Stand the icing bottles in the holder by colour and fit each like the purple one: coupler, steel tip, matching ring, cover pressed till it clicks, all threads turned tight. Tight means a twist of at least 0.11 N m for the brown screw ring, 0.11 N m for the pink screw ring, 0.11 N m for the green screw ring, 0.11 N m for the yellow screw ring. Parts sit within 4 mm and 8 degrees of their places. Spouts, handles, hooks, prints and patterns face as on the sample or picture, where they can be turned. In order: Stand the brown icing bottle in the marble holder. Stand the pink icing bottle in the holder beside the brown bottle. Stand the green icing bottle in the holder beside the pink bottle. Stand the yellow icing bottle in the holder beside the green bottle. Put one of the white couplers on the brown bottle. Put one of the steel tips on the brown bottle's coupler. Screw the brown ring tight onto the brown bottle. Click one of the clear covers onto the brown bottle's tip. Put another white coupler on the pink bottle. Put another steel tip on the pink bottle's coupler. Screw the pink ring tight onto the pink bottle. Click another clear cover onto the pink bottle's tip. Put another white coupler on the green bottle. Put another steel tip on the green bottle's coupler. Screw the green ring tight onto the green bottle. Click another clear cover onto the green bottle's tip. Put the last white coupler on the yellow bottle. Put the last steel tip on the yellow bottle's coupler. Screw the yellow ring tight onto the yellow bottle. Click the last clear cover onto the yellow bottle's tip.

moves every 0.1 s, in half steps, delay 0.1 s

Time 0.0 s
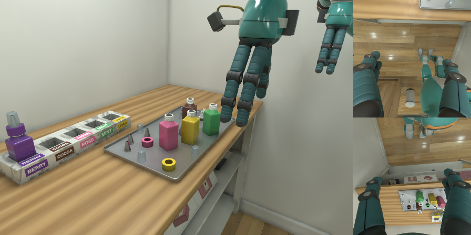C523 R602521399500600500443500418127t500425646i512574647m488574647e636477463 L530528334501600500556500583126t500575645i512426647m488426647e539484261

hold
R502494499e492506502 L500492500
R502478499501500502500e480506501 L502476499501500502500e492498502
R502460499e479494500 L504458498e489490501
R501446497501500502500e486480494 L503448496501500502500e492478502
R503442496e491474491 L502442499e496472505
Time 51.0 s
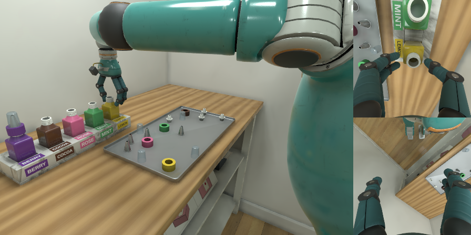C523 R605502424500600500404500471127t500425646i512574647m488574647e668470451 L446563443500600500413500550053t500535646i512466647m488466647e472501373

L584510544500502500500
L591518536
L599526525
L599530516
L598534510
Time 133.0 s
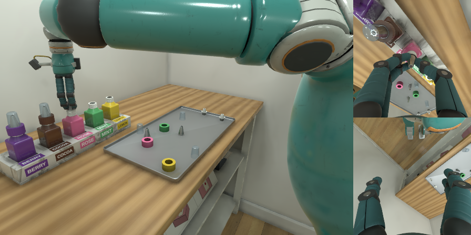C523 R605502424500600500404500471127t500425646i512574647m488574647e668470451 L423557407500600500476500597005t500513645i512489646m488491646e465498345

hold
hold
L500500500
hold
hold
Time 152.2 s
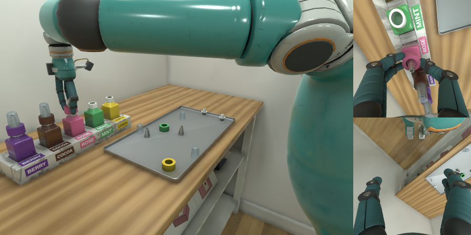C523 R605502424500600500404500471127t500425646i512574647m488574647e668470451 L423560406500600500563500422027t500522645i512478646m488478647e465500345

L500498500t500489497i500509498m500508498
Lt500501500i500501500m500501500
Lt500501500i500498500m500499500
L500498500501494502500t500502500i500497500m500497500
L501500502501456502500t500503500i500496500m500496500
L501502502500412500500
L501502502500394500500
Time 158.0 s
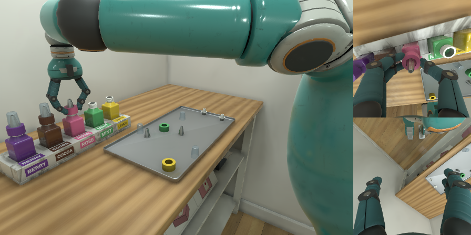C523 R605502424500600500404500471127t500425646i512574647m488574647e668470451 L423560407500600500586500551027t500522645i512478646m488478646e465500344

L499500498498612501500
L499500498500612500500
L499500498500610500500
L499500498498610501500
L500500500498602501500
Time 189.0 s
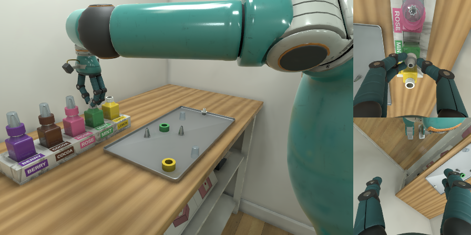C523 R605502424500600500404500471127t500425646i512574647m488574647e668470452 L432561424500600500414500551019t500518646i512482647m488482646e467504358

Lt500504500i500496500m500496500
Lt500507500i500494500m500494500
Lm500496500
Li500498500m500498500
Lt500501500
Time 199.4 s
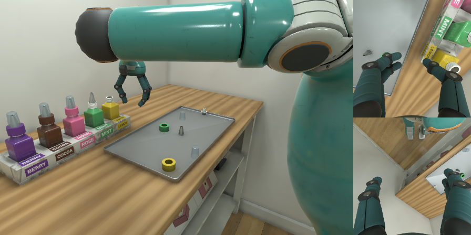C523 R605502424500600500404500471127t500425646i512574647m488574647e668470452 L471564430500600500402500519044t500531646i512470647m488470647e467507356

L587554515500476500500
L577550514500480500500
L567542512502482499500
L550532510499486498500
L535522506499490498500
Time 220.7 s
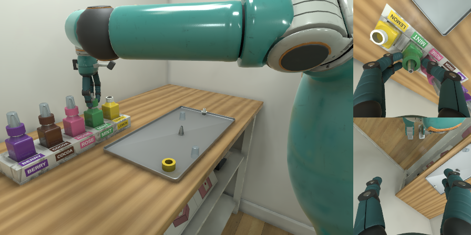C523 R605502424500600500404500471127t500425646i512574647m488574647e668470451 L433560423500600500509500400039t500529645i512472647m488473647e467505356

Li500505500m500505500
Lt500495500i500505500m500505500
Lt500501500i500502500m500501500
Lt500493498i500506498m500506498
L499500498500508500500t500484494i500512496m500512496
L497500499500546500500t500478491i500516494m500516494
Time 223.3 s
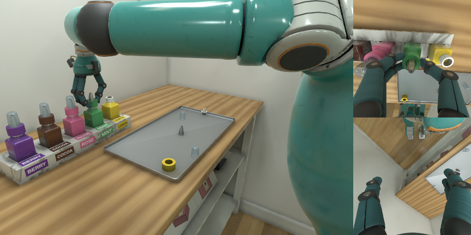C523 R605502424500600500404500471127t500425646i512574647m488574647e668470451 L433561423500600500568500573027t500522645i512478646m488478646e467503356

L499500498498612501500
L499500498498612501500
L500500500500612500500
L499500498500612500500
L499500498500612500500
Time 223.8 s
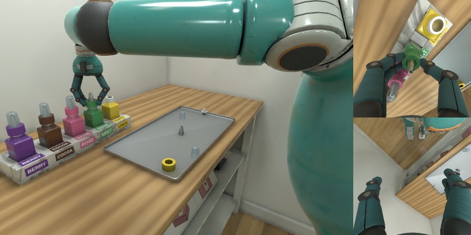C523 R605502424500600500404500471127t500425646i512574647m488574647e668470451 L433561423500600500597500478027t500522645i512478646m488478646e467502356

L499500498500610500500
L500500500500604500500
L500500500500566500500
hold
hold
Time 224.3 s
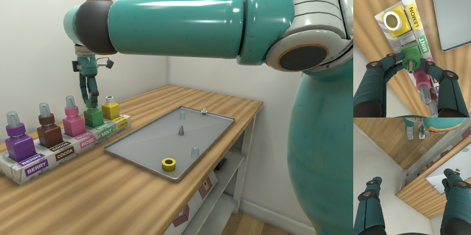C523 R605502424500600500404500471127t500425646i512574647m488574647e668470451 L433561423500600500551500414027t500522645i512478646m488478646e467502356

hold
L500498500t500490497i500509498m500508498
L500496500t500501500i500501500m500501500
Lt500502500i500499500m500499500
L500498500500494500500t500502500i500497500m500497500
L500500500500458500500t500502500i500496500m500496500
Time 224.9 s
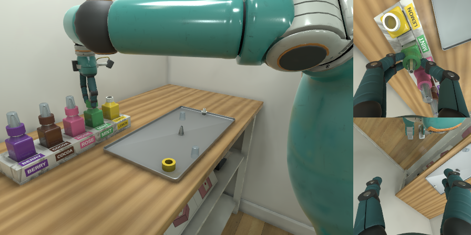C523 R605502424500600500404500471127t500425646i512574647m488574647e668470451 L433561423500600500553500415032t500525645i512476647m488476647e467502356

L500502500500418500500
L500502500500400500500
L500502500500396500500i500498500
L500500500500394500500i500499500
L500500500500396500500
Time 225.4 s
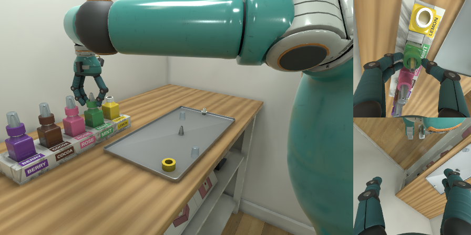C523 R605502424500600500404500471127t500425646i512574647m488574647e668470451 L433561423500600500599500487037t500527645i512473647m488473647e467502356

L499500503500398500500
L499500503500396500500
L500500500500396500500
L500500500500396500500
L497500499501396502500
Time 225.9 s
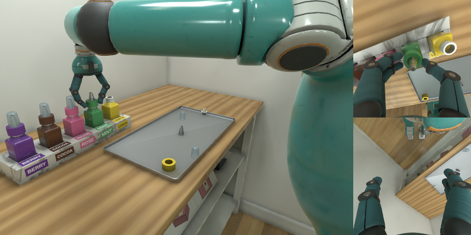C523 R605502424500600500404500471127t500425646i512574647m488574647e668470451 L433561423500600500568500574037t500527645i512473647m488473647e467503357

L498500501501394502500t500500499e500508500
L499500498500394500500
L500502500500404500500
L499500498500440500500
L500500500
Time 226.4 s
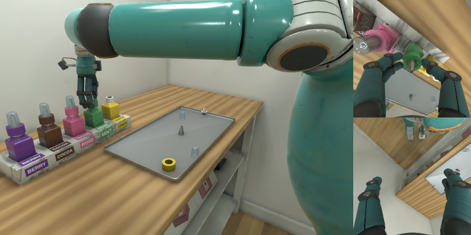C523 R605502424500600500404500471127t500425646i512574647m488574647e668470451 L432561423500600500490500599037t500527644i512473647m488473647e467504357

L500500500500496500500
L500500500
hold
Lt500498501i500505500m500504500
L501498502t500497501i500506500m500505500
L500498504m500505500
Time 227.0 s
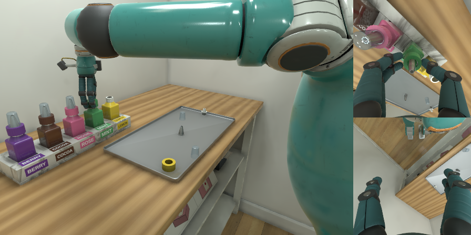C523 R605502424500600500404500471127t500425646i512574647m488574647e668470451 L432561423500600500488500599035t500527645i512475647m488475647e467504357

Lt500502501i500506500m500505500
Lt500503500i500506500m500501500
Li500506500
L500500500500508500500t500495499i500503499m500503499
L501500502500546500500t500487497i500507497m500508498
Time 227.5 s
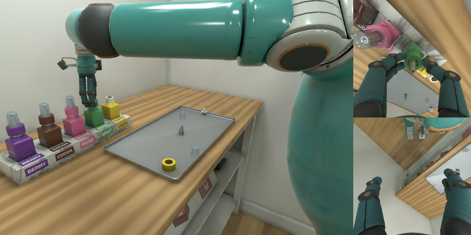C523 R605502424500600500404500471127t500425646i512574647m488574647e668470451 L432560423500600500488500599032t500529646i512481647m488478647e467504357

L501500502500588500500i500507497
L501500502500608500500t500489497i500509497m500509498
L502500499500612500500t500488496i500511496m500511497
L502500499500612500500t500485495i500513495m500512496
L502500499500610500500t500483494i500514494m500513495
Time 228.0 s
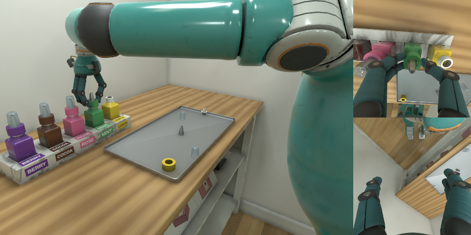C523 R605502424500600500404500471127t500425646i512574647m488574647e668470451 L433561424500600500567500574028t500525645i512481647m488480647e467503357

L500500500500592500500t500481493i500516494m500515494
L500500500500574500500t500483494i500514495m500513495
L500500500500568500500t500485495i500512496m500511496
L500500500500566500500
L502500499499564498500
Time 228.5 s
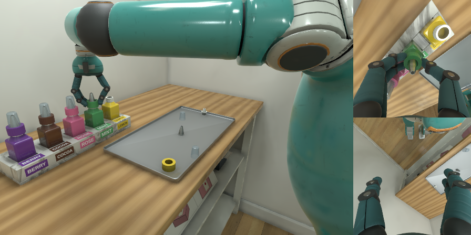C523 R605502424500600500404500471127t500425646i512574647m488574647e668470451 L433561424500600500600500506027t500525645i512481646m488480646e467503357

L501500497498562501500t500483494i500513495m500513496
L500500500500546500500t500481493i500515494m500514495
L499500498500528500500t500479492i500517494m500516494
L500500500500514500500
L500500500500498500500
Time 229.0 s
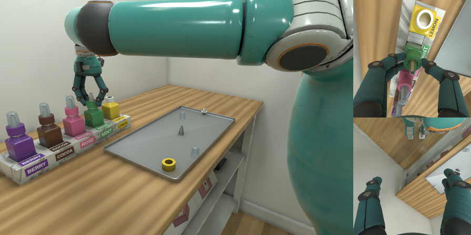C523 R605502424500600500404500471127t500425646i512574647m488574647e668470451 L433561423500600500594500465027t500525645i512481646m488480646e467503357

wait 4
L500498500t500483494i500515495m500514495
Lt500493498i500506498m500506498
L500496500t500501500i500499500m500499500
L500492500t500502500i500498500m500498500
L502476499t500503500i500497500m500497500
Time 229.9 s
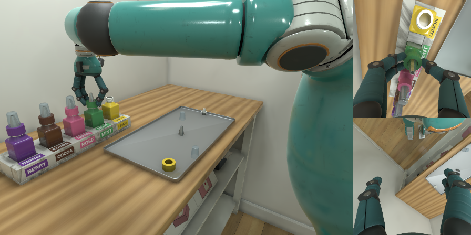C523 R605502424500600500404500471127t500425646i512574647m488574647e668470451 L433561424500600500595500468030t500527645i512480647m488479646e467503357

L502456499t500503500i500496500m500496500
L505446502500498500500t500504500i500493500m500494500
L512446505500494500500t500501500
L524464512500484500500
L540482520500474500500
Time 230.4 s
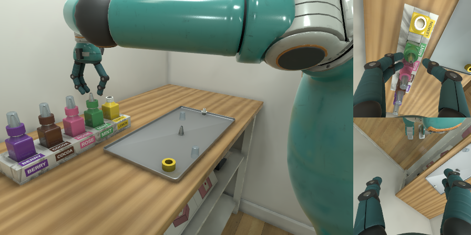C523 R605502424500600500404500471127t500425646i512574647m488574647e668470451 L435549424500600500596500471041t500530645i512473647m488473646e467498357

L552498525500468500500
L558506528500464500500
L558512528499464498500
L558516528499464498500
L558518528500462500500
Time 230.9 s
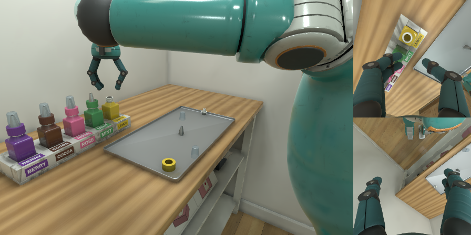C523 R605502424500600500404500471127t500425646i512574647m488574647e668470451 L449549431500600500600500502041t500530645i512471647m488472647e467500360

L560522527500462500500
L561522529500462500500
L559524530502462499500
L559524530502462499500
L558526528500462500500
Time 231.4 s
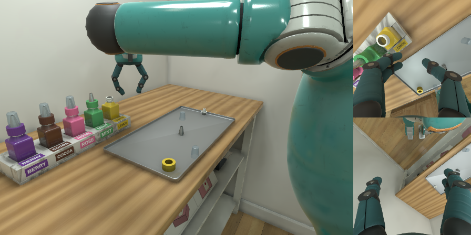C523 R605502424500600500404500471127t500425646i512574647m488574647e668470451 L465555439500600500593500537041t500530645i512471647m488472647e469504365

L561526529500462500500
L560528527500464500500
L561528529500462500500
L558528528502462499500
L558530528502462499500
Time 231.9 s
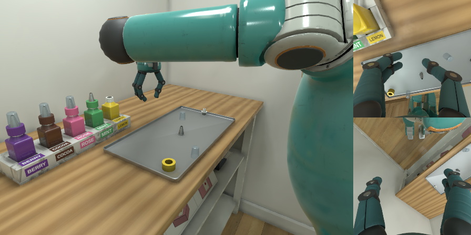C523 R605502424500600500404500471127t500425646i512574647m488574647e668470451 L482563447500600500575500567041t500530645i512471647m488472647e473510374

L558530528500464500500
L561530529500464500500
L560530527500462500500
L558530528500462500500
L558530528500462500500
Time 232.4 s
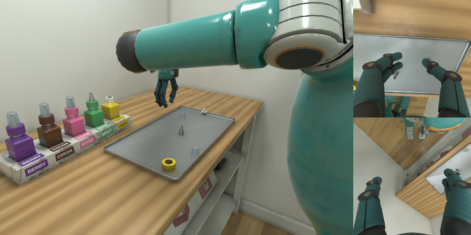C523 R605502424500600500404500471127t500425646i512574647m488574647e668470451 L498571454500600500547500588041t500530645i512471647m488472647e480517383

L554528526502466499500
L548524522502470499500
L534520518500478500500
L524514512500486500500
L512506505500492500500
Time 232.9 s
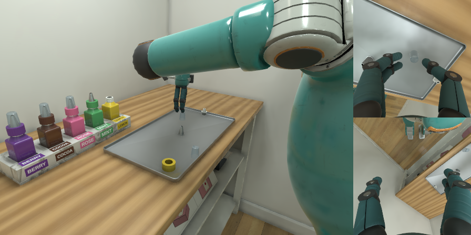C523 R605502424500600500404500471127t500425646i512574647m488574647e668470451 L510577460500600500522500598041t500530645i512471647m488472647e486521390

hold
hold
L500500500
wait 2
L498516501t500495500i500505500m500505500
L498530501
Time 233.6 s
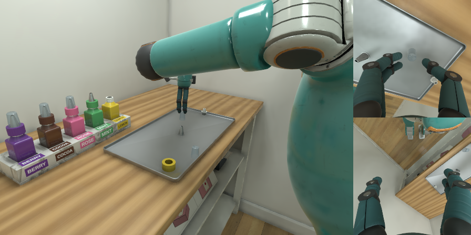C523 R605502424500600500404500471127t500425646i512574647m488574647e668470451 L511578461500600500520500598041t500530645i512472647m488472647e487522390

L498532501t500498500i500501500m500501500
L501524502t500495499i500505499m500504499
L500514500t500499500i500501500m500501500
Lt500494499i500506499m500505499
Lt500501500i500499500m500500501
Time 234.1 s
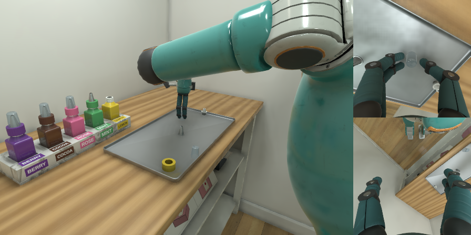C523 R605502424500600500404500471127t500425646i512574647m488574647e668470451 L511584461500600500520500598030t500524645i512477646m488477646e488524390

Li500499500
Lt500498501i500503501m500503501
Li500504500m500505500
Li500505500m500506500
Lt500495500i500506500m500506500
Lt500495500i500505500m500506500
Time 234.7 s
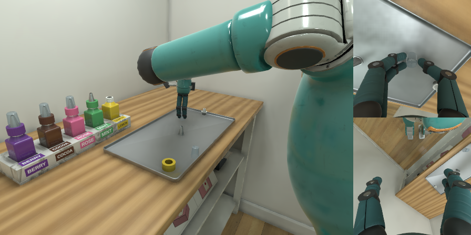C523 R605502424500600500404500471127t500425646i512574647m488574647e668470451 L511584461500600500520500598020t500520646i512482647m488483647e487524390

Lt500495500i500505500m500506500
Lt500499500i500501500m500506500
Lt500497499i500503499m500503499
Lt500492496i500506497m500506497
Lt500487495i500509497m500508496
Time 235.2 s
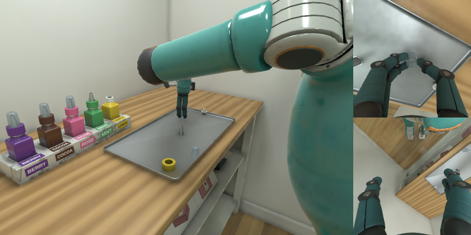C523 R605502424500600500404500471127t500425646i512574647m488574647e668470451 L511584461500600500520500598015t500518646i512485647m488487647e487524390

L500498500t500490496i500507497m500506497
L495482498500498500500i500507498
L488464495t500491497m500507498
L467454485501494502500m500507497
L446450474500490500500t500490496i500508497
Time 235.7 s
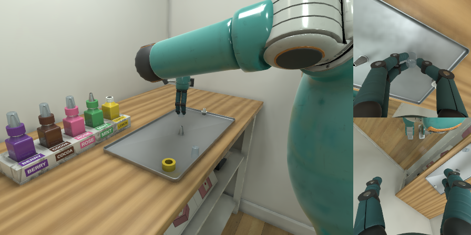C523 R605502424500600500404500471127t500425646i512574647m488574647e668470451 L508578459500600500517500598013t500516645i512485647m488487647e485521388

L427448464500486500500m500508497
L418448460500484500500
L413452460500482500500
L412454458499482498500t500489496i500509497
L411456456499484498500
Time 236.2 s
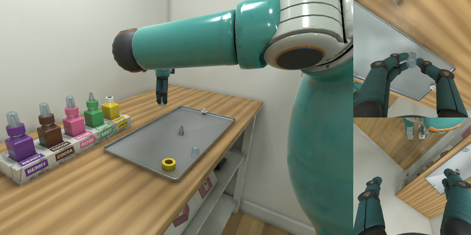C523 R605502424500600500404500471127t500425646i512574647m488574647e668470451 L485564449500600500502500600013t500516645i512485646m488487646e474512375

L410454457500484500500m500509497
L410456457500482500500
L410460457498482501500
L410460457498482501500t500488495i500510496
L410460457500482500500
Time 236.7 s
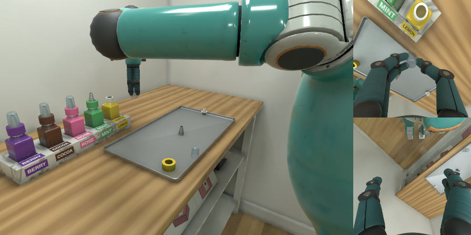C523 R605502424500600500404500471127t500425646i512574647m488574647e668470451 L461553437500600500486500599013t500516645i512485646m488487647e469504364

L409462455500482500500m500510496
L409464455500484500500
L416468461501484502500
L428476466499486503500
L444482475498490501500
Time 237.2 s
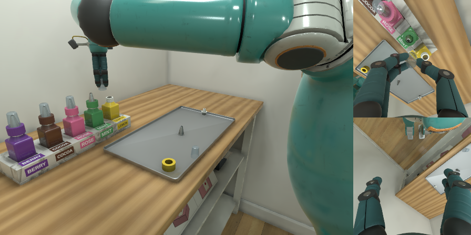C523 R605502424500600500404500471127t500425646i512574647m488574647e668470451 L437544426500600500471500596013t500516645i512485646m488487646e467498359

L462490484500492500500
L482502491
L494512497
hold
hold
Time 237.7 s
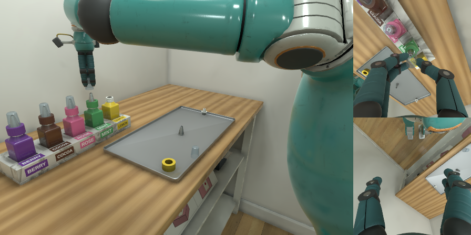C523 R605502424500600500404500471127t500425646i512574647m488574647e668470451 L432544424500600500467500595013t500516645i512485646m488487646e467498359

hold
L500502500
hold
L502506499
L504508500
L504510498
